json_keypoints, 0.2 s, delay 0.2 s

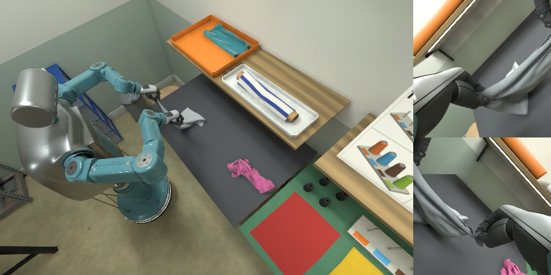R 502 -155 215, 8 1 -100, 99 9 8, 0, tips 13 50 120, 22 51 124, 3 54 125. L 503 80 214, 9 -1 -100, -99 8 -9, 0, tips 14 -43 124, 22 -54 126, 4 -48 126. Base. Camera 367 -798 1073, 21 47 -86, 79 -59 -13
{"right": {"points": [492.4, -155.8, 334.4, 492.1, -155.7, 213.9, 511.9, -154.0, 215.6], "thumb": [12.9, 49.8, 120.5], "index": [21.7, 51.4, 123.8], "middle": [3.4, 53.6, 125.0]}, "left": {"points": [492.9, 80.6, 333.2, 493.3, 80.7, 212.8, 513.2, 79.0, 214.5], "thumb": [13.8, -42.8, 124.5], "index": [21.6, -53.6, 126.4], "middle": [3.8, -47.9, 125.8]}, "base": [0.0, 0.0, 0.000]}

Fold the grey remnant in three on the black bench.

{"right": {"points": [464.9, -154.2, 301.2, 459.6, -154.1, 180.9, 479.5, -152.3, 181.7], "thumb": [19.0, 72.6, 107.4], "index": [19.2, 32.9, 113.8], "middle": [4.7, 42.6, 119.1]}, "left": {"points": [465.1, 80.2, 301.1, 460.1, 80.8, 180.8, 480.0, 79.1, 181.6], "thumb": [19.9, -78.9, 104.6], "index": [18.8, -27.3, 113.1], "middle": [5.2, -35.3, 118.2]}}
